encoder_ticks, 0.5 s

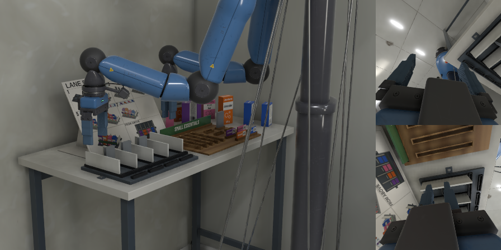R joints -7 -2 107 0 -105 121, 421 -176 128, 0 0 -100, -91 41 0, 25. L joints 15 13 97 0 -110 -15, 494 327 176, 0 0 -100, 0 -100 0, 94. Torso joints 832. Base. Camera -195 1865 640, 25 -94 -25, -97 -26 0
1972,2029,3264,2049,854,3421,25,2220,2197,3155,2048,794,1876,94,832,0,0,2048

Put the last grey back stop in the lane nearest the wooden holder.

2250,1958,3338,2045,849,3142,25,2220,2197,3155,2048,794,1876,94,832,0,0,2048
